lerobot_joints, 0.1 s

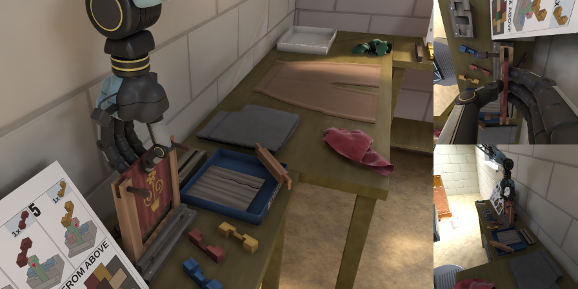R joints -33 32 -35 101 22 51 -2, 725 77 224, 5 -2 -100, 99 -16 5, 2, tips 0 -14 176, 30 11 178, 0 11 178, -30 12 178. Torso joints 497. Camera 437 589 603, 22 -82 -52, -97 -25 -1
{"j1.pos": -33.2, "j2.pos": 32.0, "j3.pos": -34.9, "j4.pos": 101.4, "j5.pos": 21.7, "j6.pos": 50.5, "j7.pos": -1.5, "grip.pos": 2, "thumb_x.pos": 0.0, "thumb_y.pos": -14.3, "thumb_z.pos": 175.5, "index_x.pos": 30.3, "index_y.pos": 10.7, "index_z.pos": 178.0, "middle_x.pos": 0.0, "middle_y.pos": 11.4, "middle_z.pos": 177.9, "ring_x.pos": -30.3, "ring_y.pos": 12.0, "ring_z.pos": 178.0, "t1.pos": 497.4}

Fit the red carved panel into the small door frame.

{"j1.pos": -32.7, "j2.pos": 33.0, "j3.pos": -34.2, "j4.pos": 102.3, "j5.pos": 22.6, "j6.pos": 48.5, "j7.pos": -2.2, "grip.pos": 0, "thumb_x.pos": 0.0, "thumb_y.pos": 7.7, "thumb_z.pos": 164.5, "index_x.pos": 30.3, "index_y.pos": -1.5, "index_z.pos": 172.9, "middle_x.pos": 0.0, "middle_y.pos": -1.0, "middle_z.pos": 172.9, "ring_x.pos": -30.3, "ring_y.pos": -1.9, "ring_z.pos": 172.9, "t1.pos": 497.2}
